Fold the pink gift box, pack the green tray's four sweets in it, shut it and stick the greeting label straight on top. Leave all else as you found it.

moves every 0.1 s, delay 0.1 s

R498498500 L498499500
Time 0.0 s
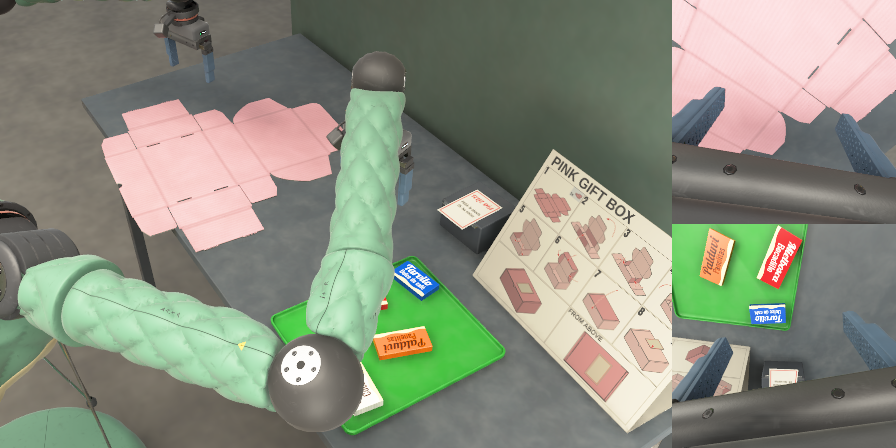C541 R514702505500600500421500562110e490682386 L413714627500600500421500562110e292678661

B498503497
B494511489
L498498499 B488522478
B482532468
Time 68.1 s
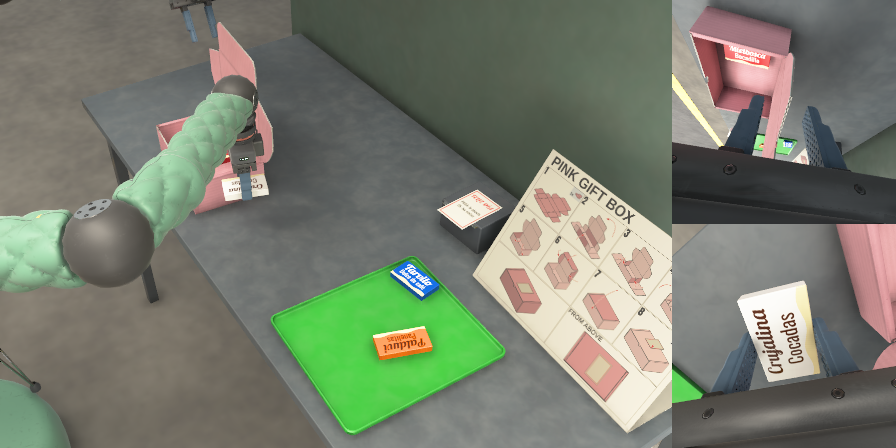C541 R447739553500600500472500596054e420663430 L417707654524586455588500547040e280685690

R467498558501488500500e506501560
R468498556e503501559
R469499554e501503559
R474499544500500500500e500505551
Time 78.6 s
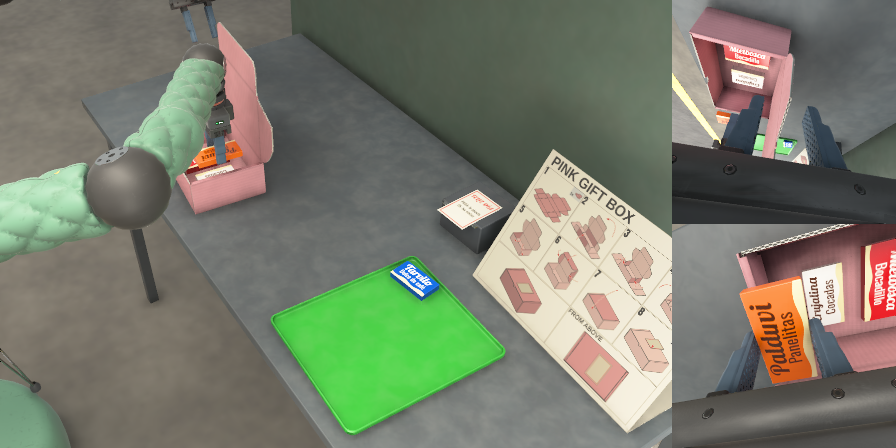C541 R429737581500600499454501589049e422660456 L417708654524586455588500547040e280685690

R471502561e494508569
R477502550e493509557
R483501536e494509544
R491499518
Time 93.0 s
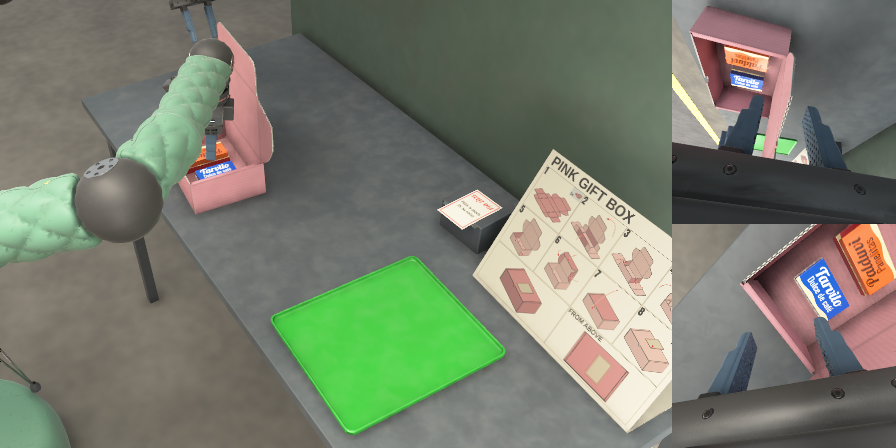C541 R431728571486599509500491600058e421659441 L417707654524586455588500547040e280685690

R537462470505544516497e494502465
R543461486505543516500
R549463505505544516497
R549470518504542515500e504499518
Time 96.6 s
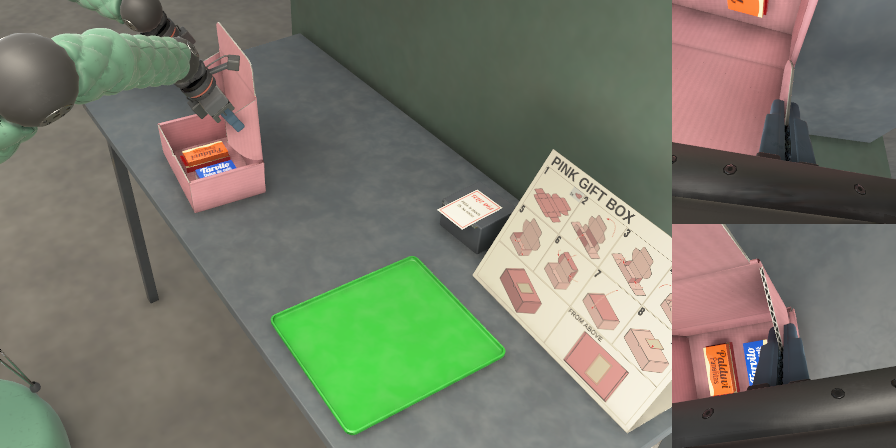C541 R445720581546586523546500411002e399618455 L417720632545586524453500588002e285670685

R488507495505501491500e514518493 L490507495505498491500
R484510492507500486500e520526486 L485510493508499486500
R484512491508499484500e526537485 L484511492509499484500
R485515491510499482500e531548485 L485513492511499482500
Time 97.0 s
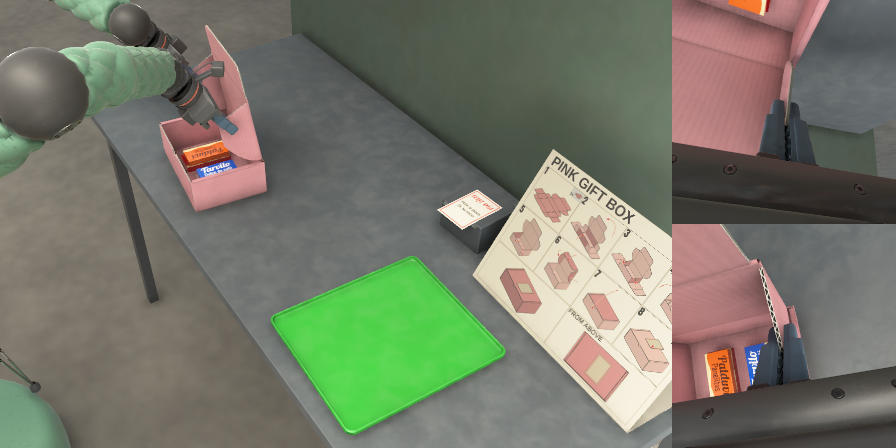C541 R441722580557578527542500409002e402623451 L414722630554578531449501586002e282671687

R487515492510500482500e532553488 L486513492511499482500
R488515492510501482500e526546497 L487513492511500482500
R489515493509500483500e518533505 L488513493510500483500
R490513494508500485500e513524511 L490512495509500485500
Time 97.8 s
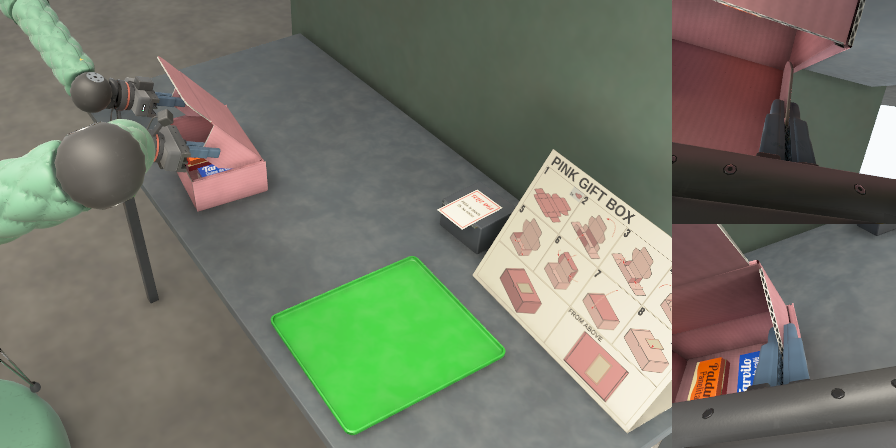C541 R432733575583537541544503410002e417647448 L405733626581537546450503586002e278685691

hold
hold
R497498498 L500497499
R489494493
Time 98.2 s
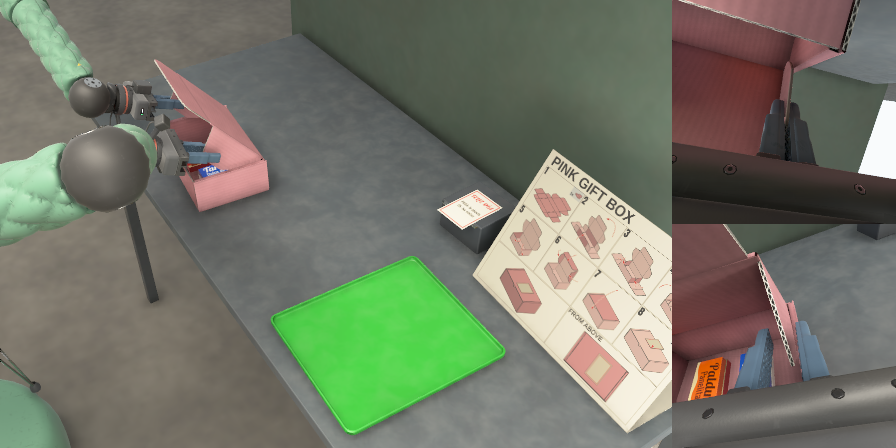C541 R432734575584534542544503410024e417648449 L405734625582535546450503587002e277687691

R478490488e497494499
R472487485e495490499
R474488484
R489490478
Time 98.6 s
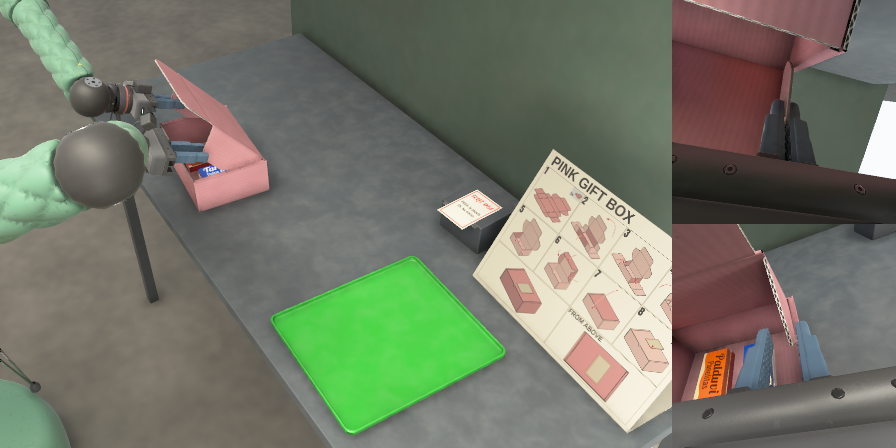C541 R424731571584534542544503410024e416645447 L405734625582535546450503587002e277686691

R506491470499500500500e497501465
R521487456496497500500e489497439
R527480450492493501540e481495421
R524467465486487502540e478498423
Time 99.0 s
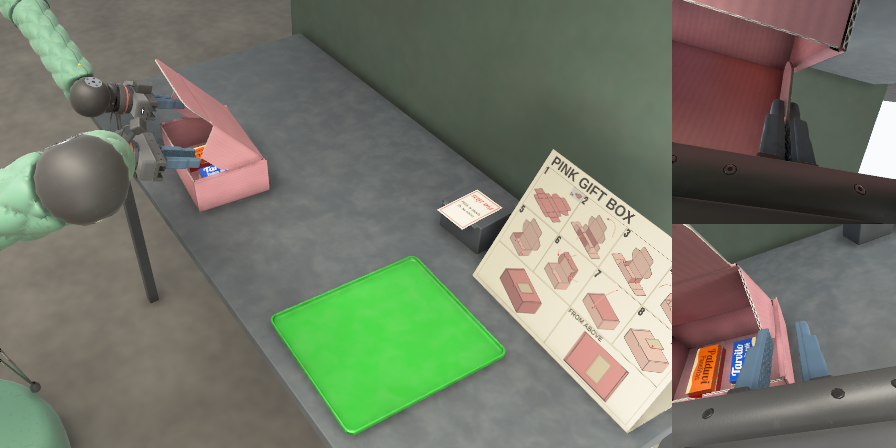C541 R425727560583535542545501411024e413643432 L405734626582536545450503587002e278687691

R519456488480482503540e480499442
R516451505477479503532
R513452513477478503500
R511452516478478502500e471451507
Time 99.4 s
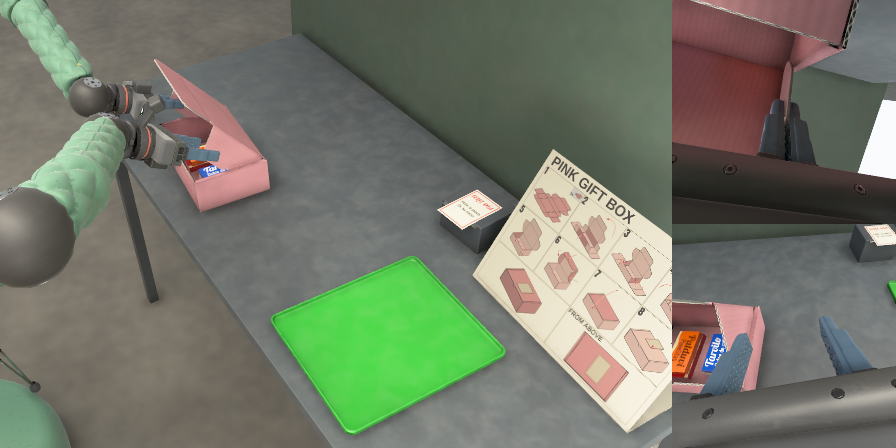C541 R434712551571550549564482425068e403640407 L405733625582535546450503587002e277687691

R505456522478479502500e474450524
R497466534476478502500
R489477545475477503500e500474556
R483486553474476503500e517494564
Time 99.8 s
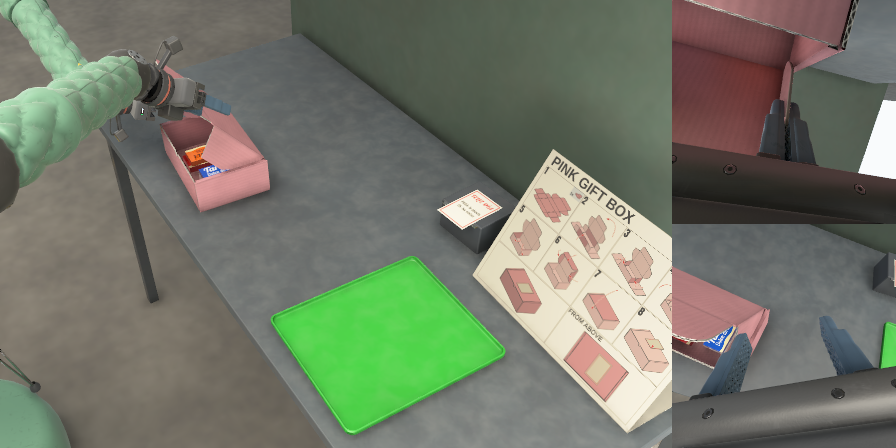C541 R437695561554568550583465457068e392620413 L405733625582535546450503587002e278687691

R479495556473475503500
R475498561471472503500
R473497563470471504500
R471498564472473504500e506507599
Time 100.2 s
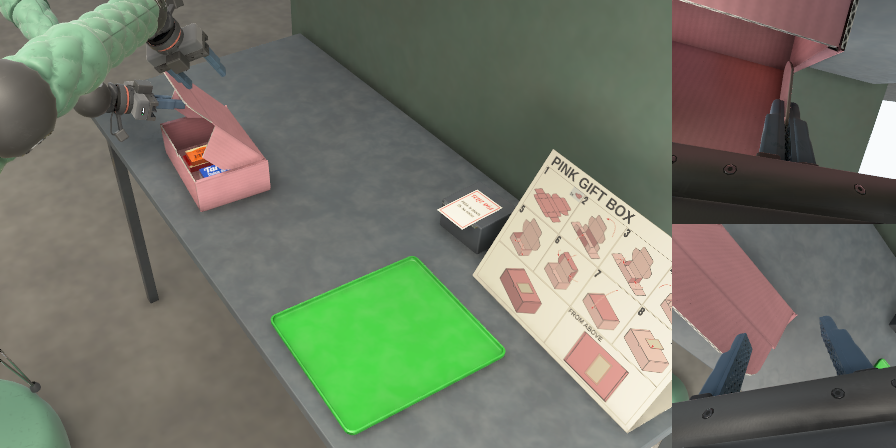C541 R429691584535587535592461504068e397617441 L405734625581536546450503587002e278686691

R472499563476477503500e499509599
R476508545484485501500
R484520520493493500500
R489523499
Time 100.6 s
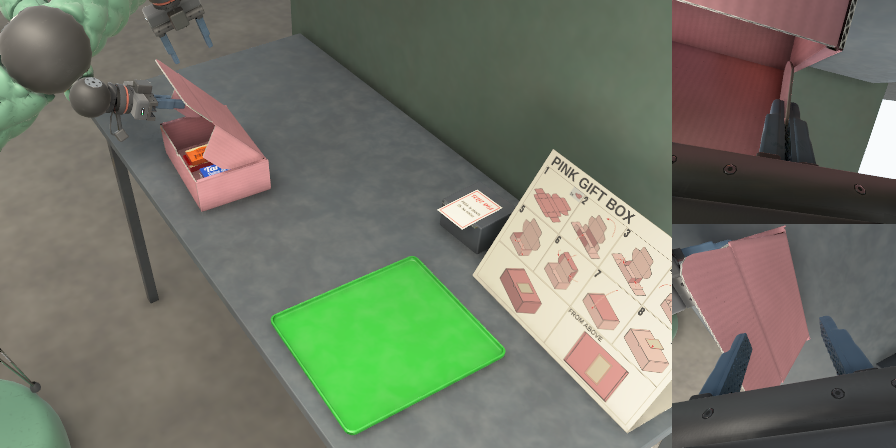C541 R418692610523597512586474544068e396618477 L405734626582535546450503587002e278686691

R489518491
R490508493
hold
hold
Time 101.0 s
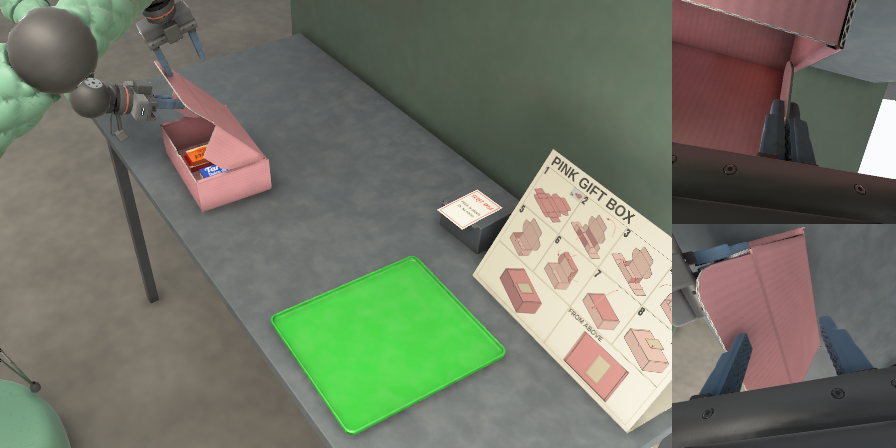C541 R414700609523597512585474546068e397620478 L405733625582535546450503586002e278686691

hold
R500499498
hold
L500498498
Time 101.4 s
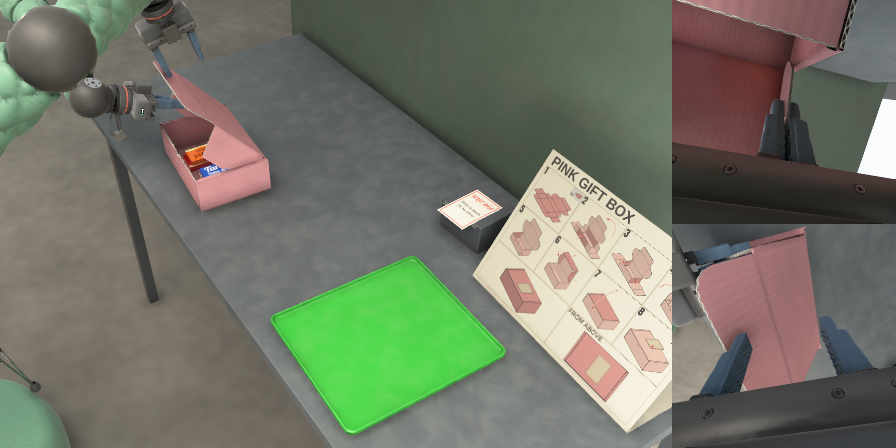C541 R413700609523597512585474546068e397620478 L405734626582535546450503587002e278686691

L501498497
L502498497
hold
hold
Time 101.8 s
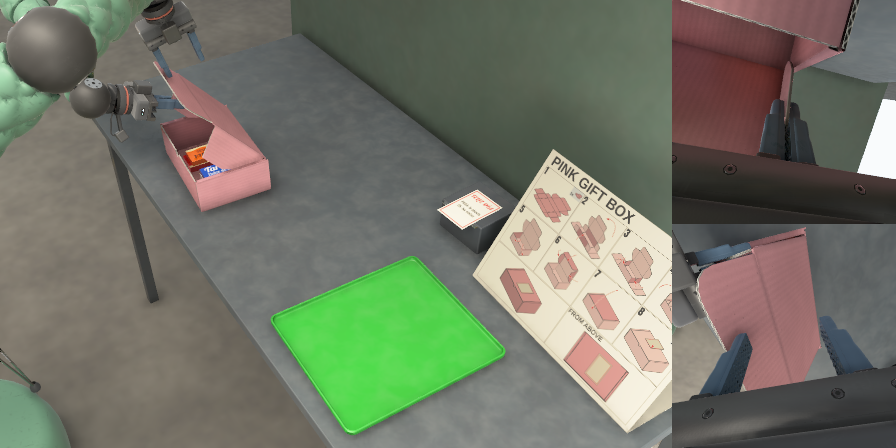C541 R414700609523597512585474546068e397620478 L405734625582535546450503586002e279687691

hold
L500498498501500500522
hold
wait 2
L499498499
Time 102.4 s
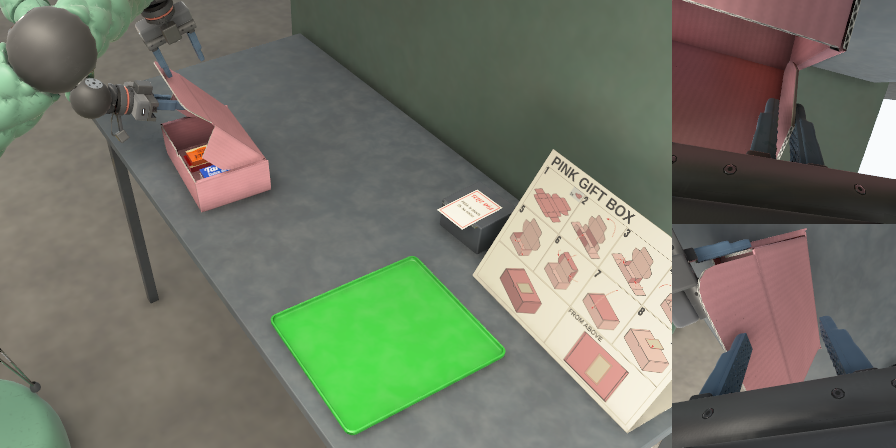C541 R414700609523597512585474546068e397620478 L406733625582534546450503587023e279687691

hold
L494496497
L483492489e497498501
L473487483e495496501
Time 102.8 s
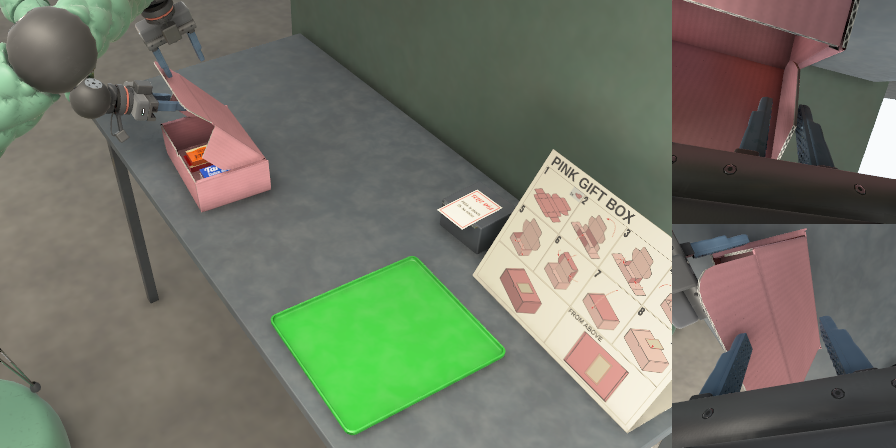C541 R414700609523597512585474546068e397620478 L405733625582534546450503587024e279686691

L468485480e494496501
L472490484499500500476e492499503
L484501491496503498500e487509505
L495512498492506496500e479518508
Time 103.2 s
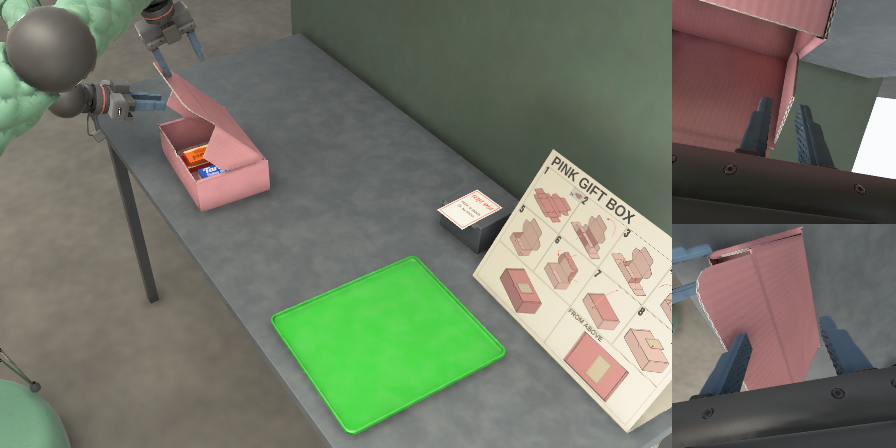C541 R413700609523597512585474546068e398620478 L393729618582534545450504587019e274685692

L500523504489509493500e470528510
L505526507486511492500e464532511
L513522509485512491500e468531508
L519514511486511492500e474525506
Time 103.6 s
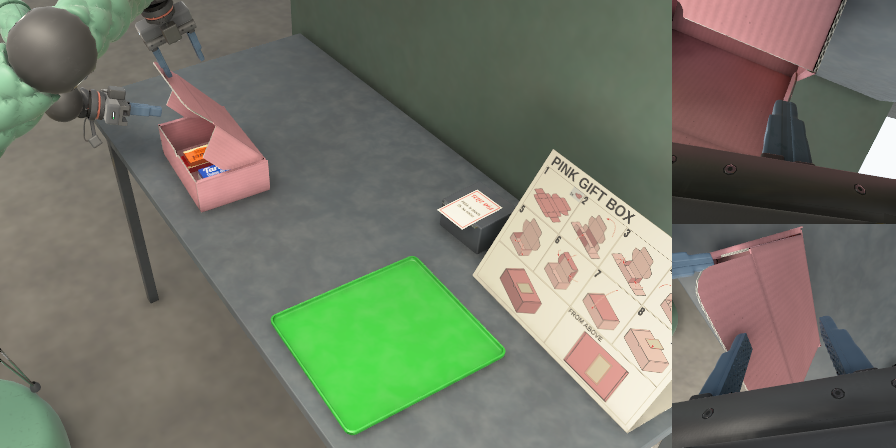C541 R414700609523597512585474546068e398620478 L393737619589533532461520590000e264693695

L519507509489509494500e484518503
L515504506492507495500e490513502
L508506503e498510500
L503507501
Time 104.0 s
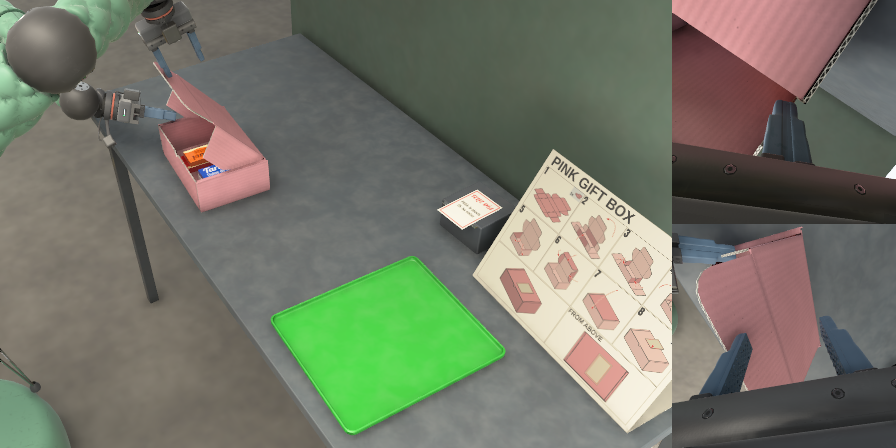C541 R414700609523597512585474546068e398620478 L400742623595529515475538589000e256700697

L501508499
R498501498 L500508499
R496508498e503505508 L500507499
R495513498e503505508
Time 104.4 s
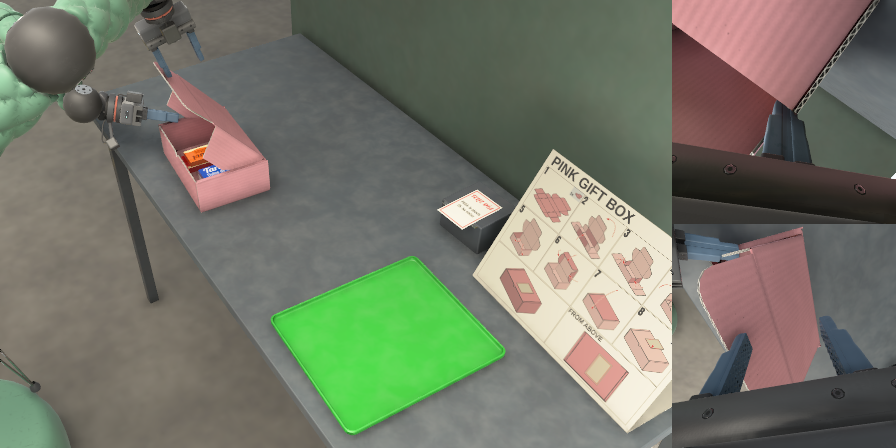C541 R413700609523597512585474546068e398620478 L401743624596526514477539589000e256703697

R494513497501500498500
R493512495503500496500
R492511495504500493500
R493511495505500491500
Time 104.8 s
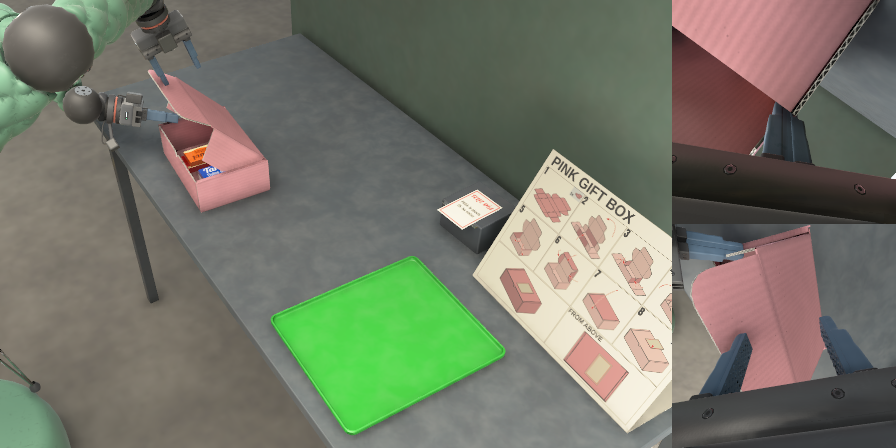C541 R411705608525596513584472545068e397619478 L401744624596526513477539589000e256703697

R495511496505500491500
R496512497505500491500
R498512498504500491500
R499513498504500491500e491493510
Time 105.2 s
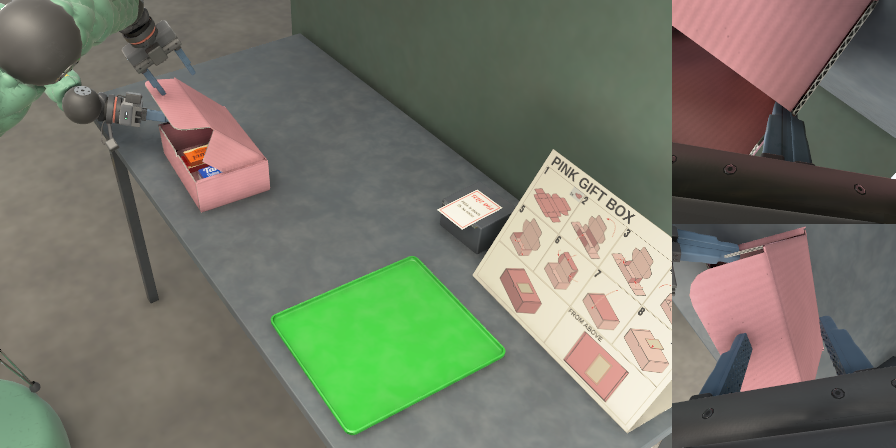C541 R408709607537591520580459543068e394616477 L400744624596526513477539589000e256703697

R500512499505500490500
R501511499506500490500
R502510500505500491500
R502510500504500493500
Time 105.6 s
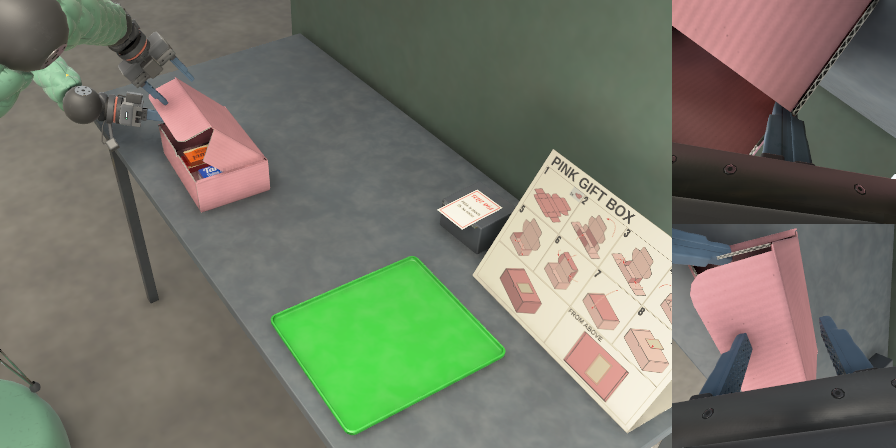C541 R408714607548584525574446539068e390612479 L401744624596526513477539589000e256703697

R500512499503499494500
R498512498502499495500
R499508498
hold
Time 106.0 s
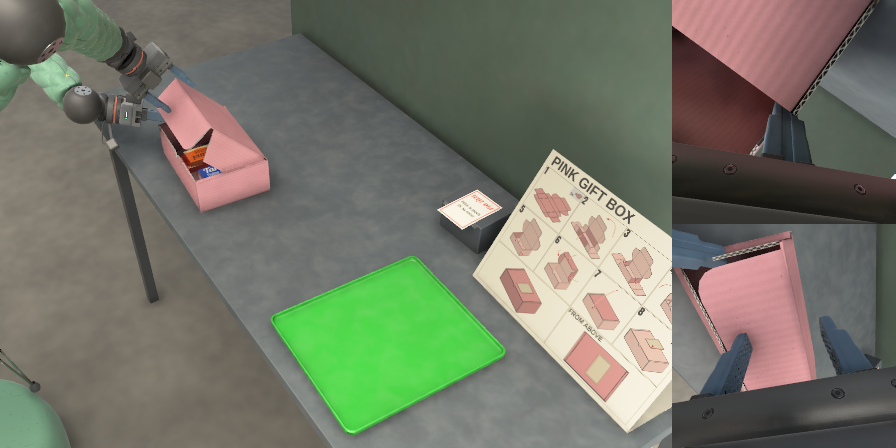C541 R409719607555578529569438537068e389611482 L401744624596526513477539589000e256703697

hold
L497498498
L491490499
L482487503
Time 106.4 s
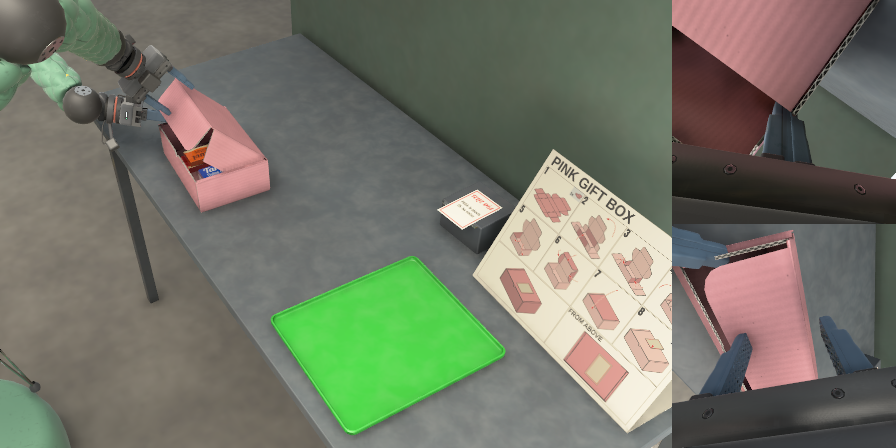C541 R408720607555578530568437537068e389611482 L400743624596526513477539589000e255703697

L474487509e469494503
L475489516e466494502
L484492523500500502500e469494501
Re501503507 L495494532499500509500e475485500
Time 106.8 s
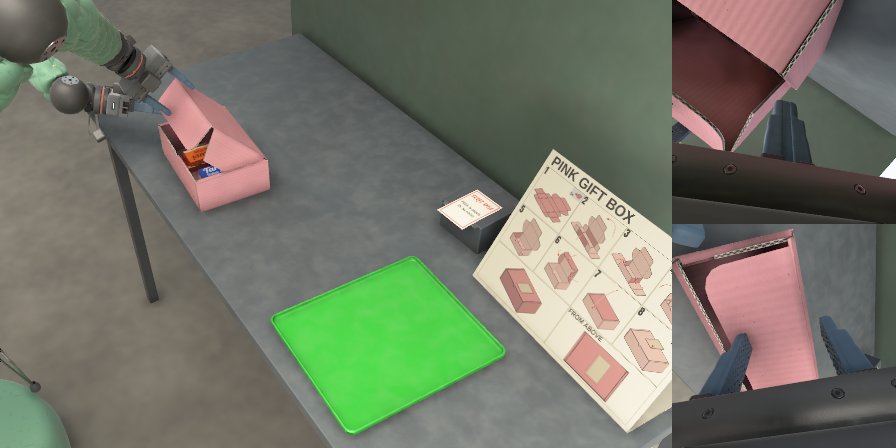C541 R408720607555578529568438538068e388611482 L392739628595527514476539589000e244700698

R501500499 L504494539497501517500e483473499
L516493536496501522500e506464497
L527497527496502524500e528458495
L535499520497502525500
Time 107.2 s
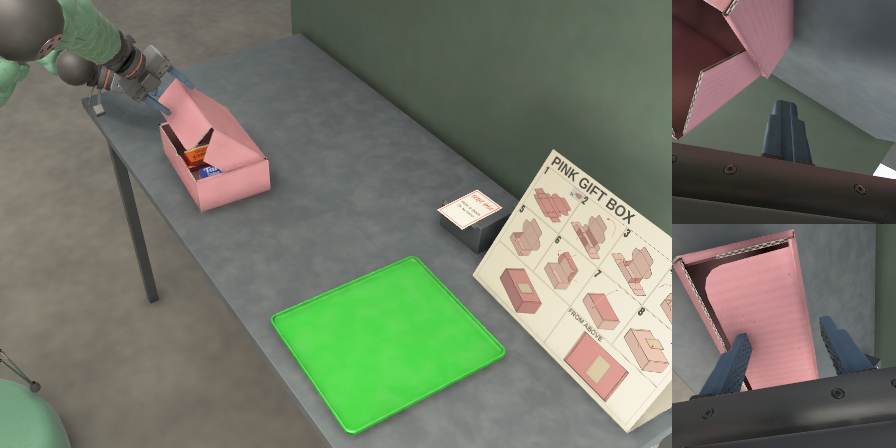C541 R408720607555578529568437537068e388610482 L393737643588546511470536588000e237691698

L537500520497501526500e553462490
L537499520496501527500e557480490
L539501520495501529500e565490488
L543503518495502531500
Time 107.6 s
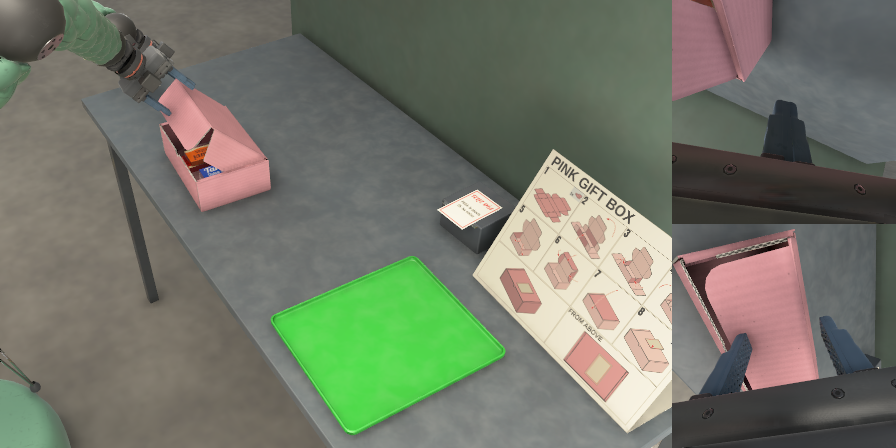C541 R408720607555578530569438537068e388610482 L408737652567574507460528587000e256676694

L548502514495502533500e589497475
L546504497495502533500e597517470
L542508478495502533500e599536464
L535512462495502532500e597533455
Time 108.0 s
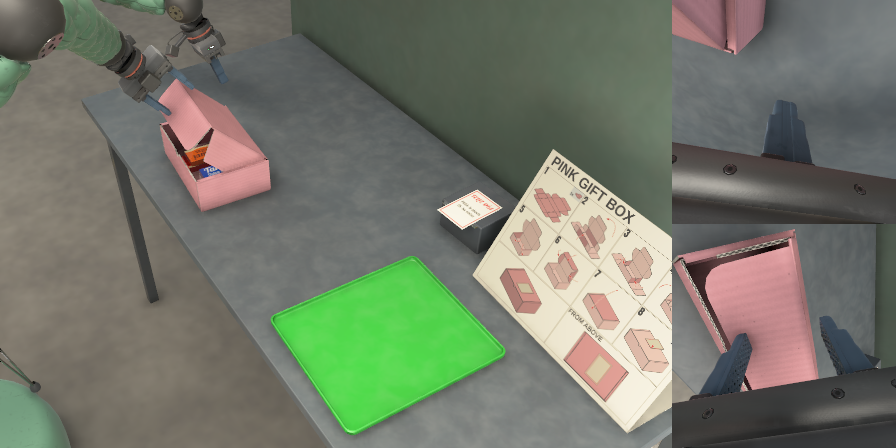C541 R408720607555578529569438537068e388610482 L427739657528596499453515587000e288675685

L528512455496502530500e590524448
L523513450498501522500e574520451
L521517448499500511500
L515519456500500503500
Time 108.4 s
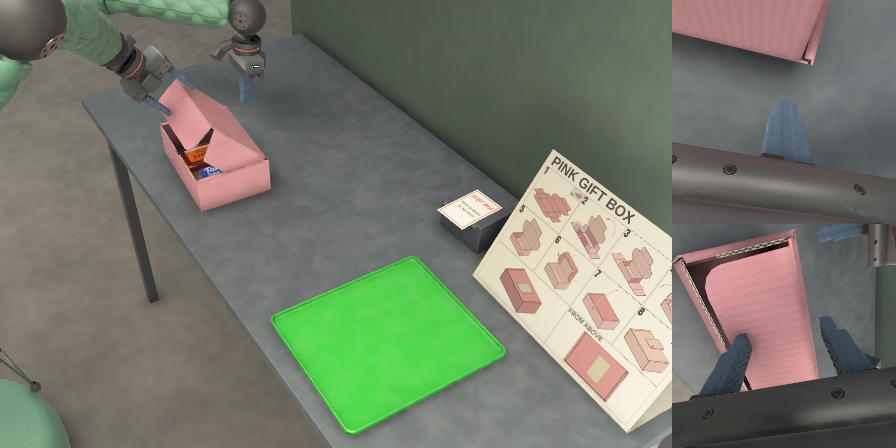C541 R409720607555578530569438537068e387610483 L441745638485599492452500588000e326686665

L509518466
L500513477
L491508484
L486503490
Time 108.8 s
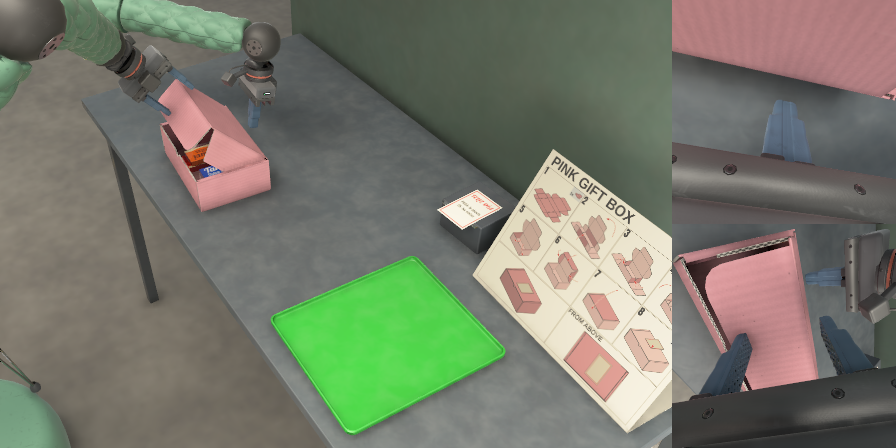C541 R408720607555578529568437538068e387610483 L444752626484598492452500588000e330689662

L487499493e498501502
L492498495
hold
hold
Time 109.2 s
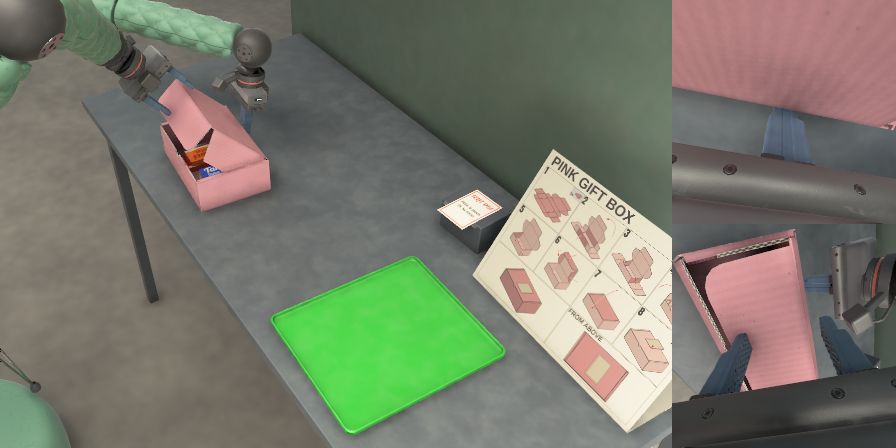C541 R408720607555578529568437538068e387610483 L440753623484598492453500588000e327688664

hold
R501500499501500499500
R502502500503500495500
R504504502505499492494
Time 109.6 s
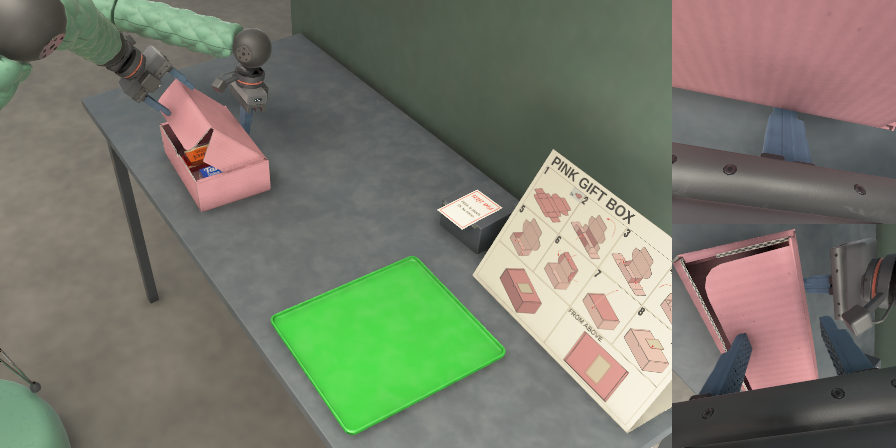C541 R408720607555578530568437537068e387610483 L440753623484598492452500588000e327688664

R505506503504499493500e509512511
R505508502502500496482e515518508 L499499499
R503509500e514518507
R500510498501500499500
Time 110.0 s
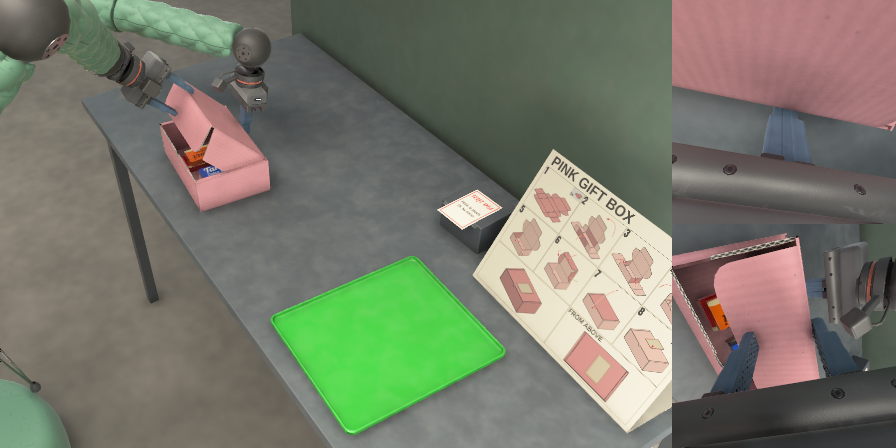C541 R410722608561572533563430535051e388611485 L440753623484598492452500588000e327688664

R496514496
R494519494
R494522495
R495522496e509515514
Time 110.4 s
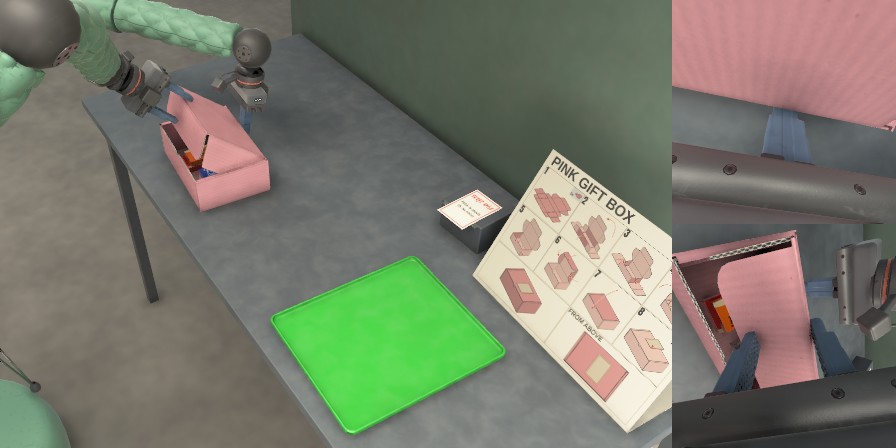C541 R409728607562571534562430535051e391615486 L440753623484598492452500588000e327688664

R496521496e508514514
R497519497499500501507e510516511
R496513496496500506500e518522500
R494507495493500513517e525527490
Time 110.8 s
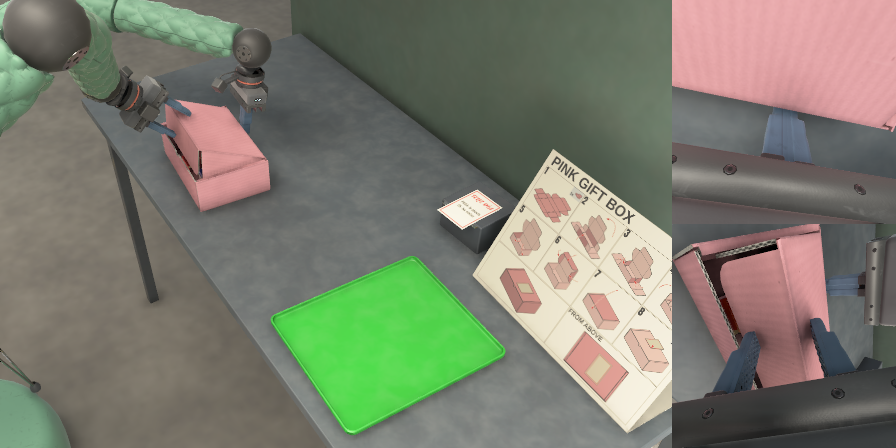C541 R407736606561571534562430535051e393618490 L440753623484598492452500588000e327688664

R493505494491500517500e524526488
R490507493491500518508e519523493
R489510493491500517500e516522498
R488511494491500517500
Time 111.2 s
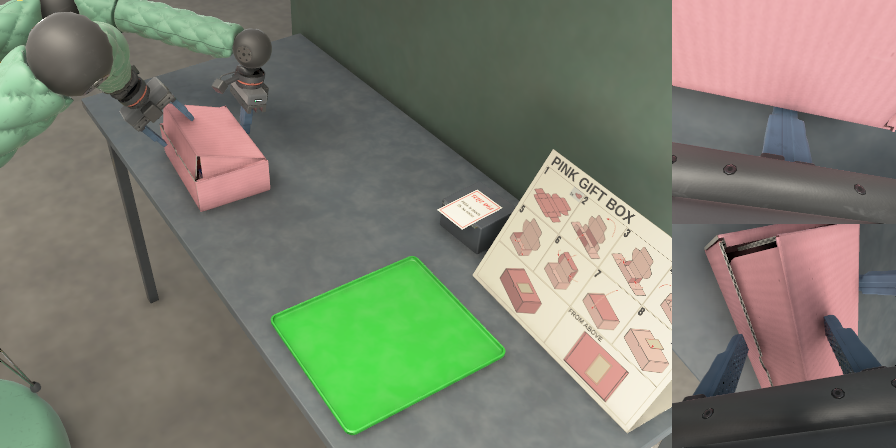C541 R404740604545586525575448542077e400625485 L440753623484598492452500588000e327688664

R490513495491500516500
R492514495492500515500
R496514496495500510500
R498514497497500507500
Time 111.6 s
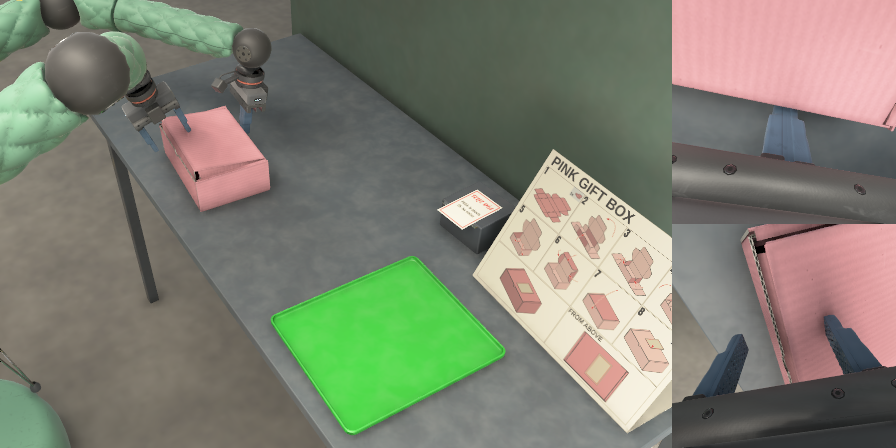C541 R400745602526596514584471546076e406633484 L440753623484598492452500588000e327688664

R498510498498500503503
R499506498
hold
hold
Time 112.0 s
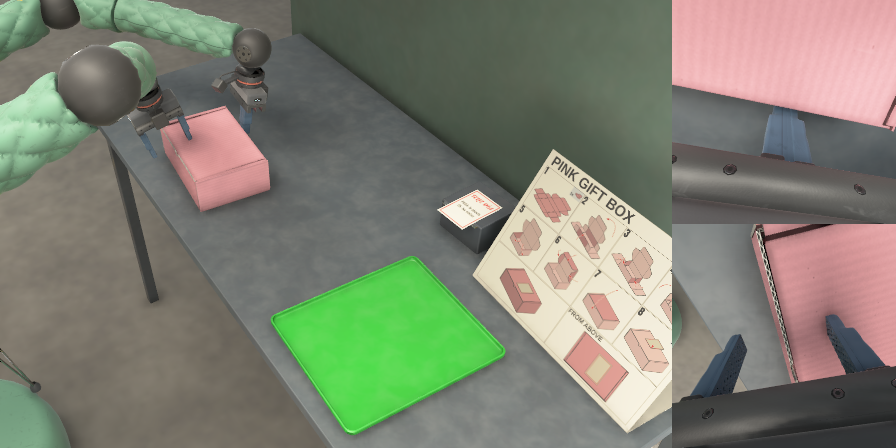C541 R400749602520597511585477547080e408637485 L440753623484598492452500588000e327688664

hold
hold
hold
R498489498499500501460e501502501 L502487500
R500475497500500501460e499496495 L505473502
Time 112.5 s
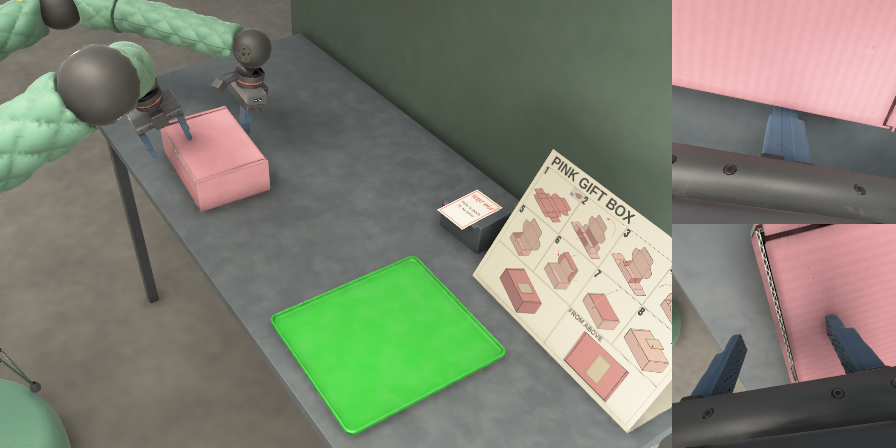C541 R400749602520597511585477547079e408637485 L440753623484598492452500588000e327688664

R511462491500500500460e500493483 L506456507
R525460483501500499464e503496473 L503448512
R543473477502499497500e508503467 L490452523
R554490474503499495500e512511467 L476464532
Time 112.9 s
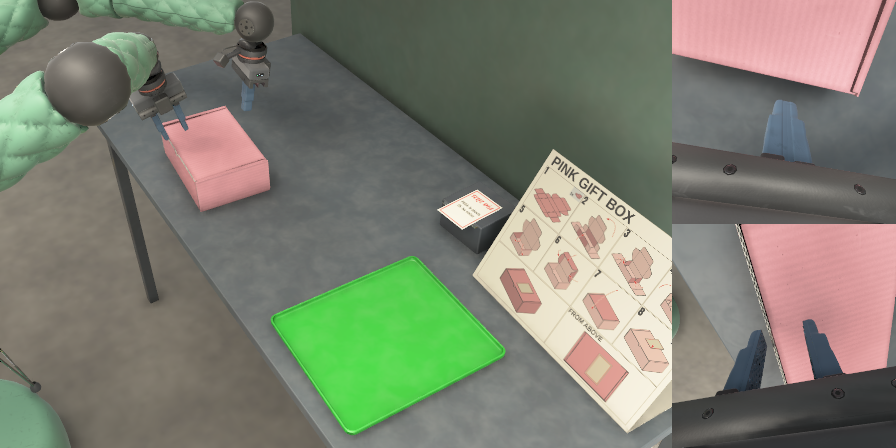C541 R406735598521597512585476547038e406632477 L442736627484598492452500588000e327682663

R561500473504499494500e514516467 L465477541
R561501473504498493500e513517467 L461482543500500500540
R559500472504498493500e512517469 L460484541500500500540
R558500472504498493500e511518472 L460483540500500500540
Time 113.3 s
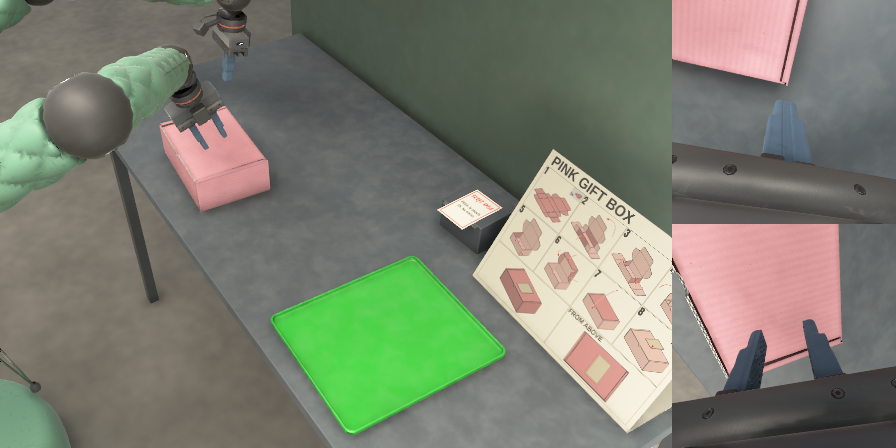C541 R431735587529594517581467548038e410635461 L428727644485598492452500588000e313677672

R561500471504499493500e511519472 L459483541500500500540
R560501472504499493500e515531471 L461485540500500501523
R559501472504498494500e517539469 L468488532
R563502470504498494500 L476490525
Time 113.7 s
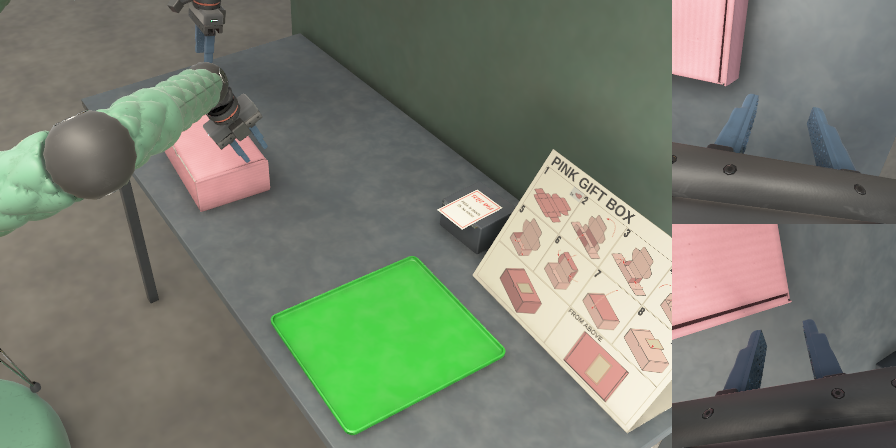C541 R456736576537590523577457547038e414641447 L412721661485598492452500588050e297675682

R561500472505498493500 L488493510
R560500472505499493500 L495496503
R560500471504499493500e506521485
R561500471504499493500e506520489
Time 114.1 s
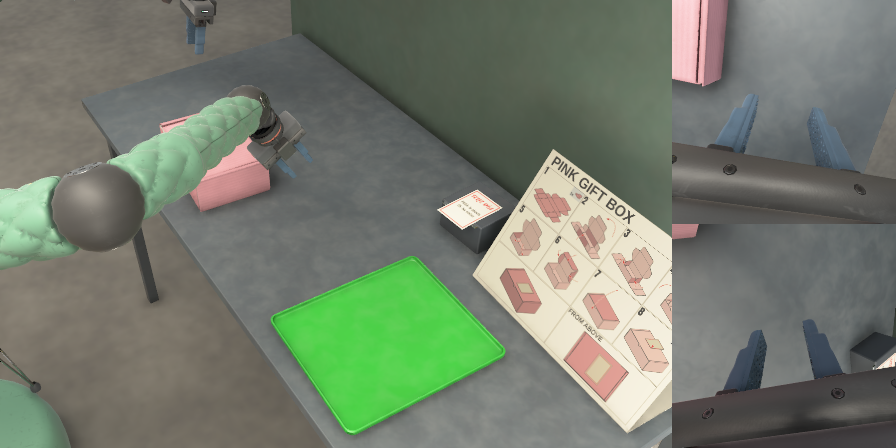C541 R481737565543585530571447546038e417653434 L407719665484598492453500588050e290675685

R558500473504498493500e506521492
R560500472504498493500e507524493
R559499473504498493500e508525497
R559499473505499493500e509527499
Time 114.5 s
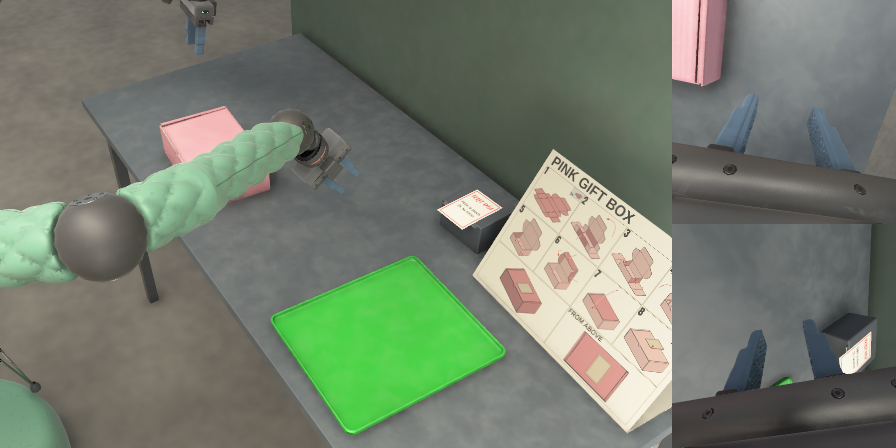C541 R506737554550579535565439545038e418659427 L407719665484598492452500588050e290675685

R559500473505499493500e509527502
R559500473504499493500e509527506
R560500472503499495500e510529511
R558500473502499497500
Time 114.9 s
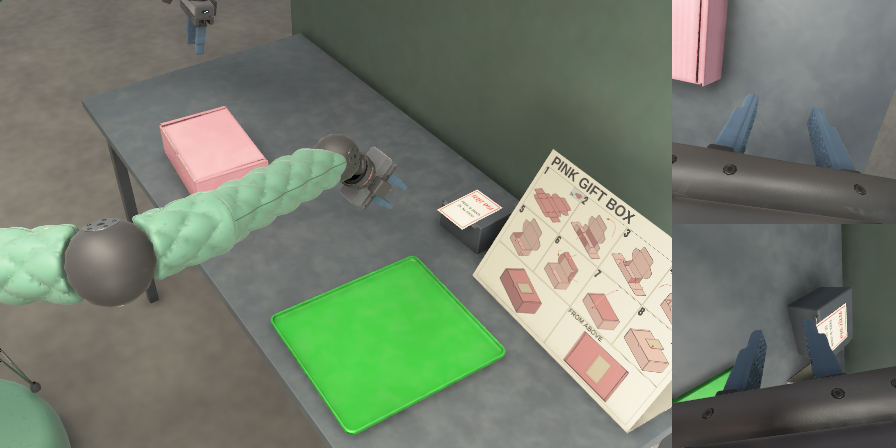C541 R531738543556572540558431543038e420668424 L408719665484598492452500588050e290675685

R546499479
R533499485
R517498492
R505497497
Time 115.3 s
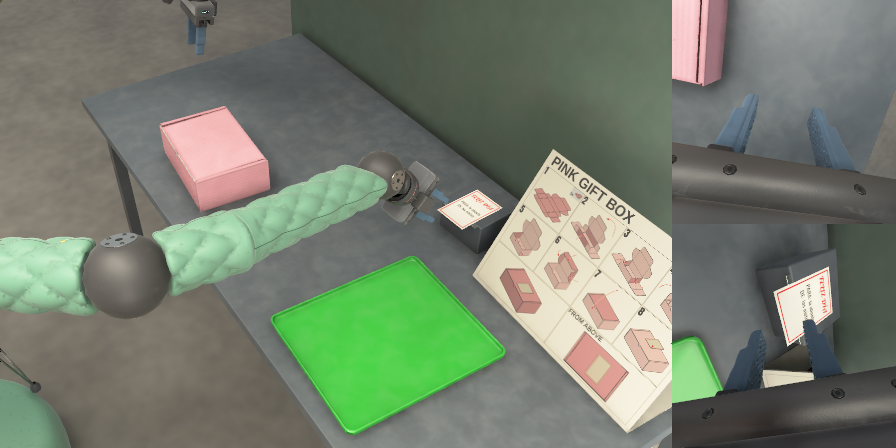C541 R549739534557571542557430542038e424678427 L408719665484598492452500588050e290675685

hold
hold
hold
hold
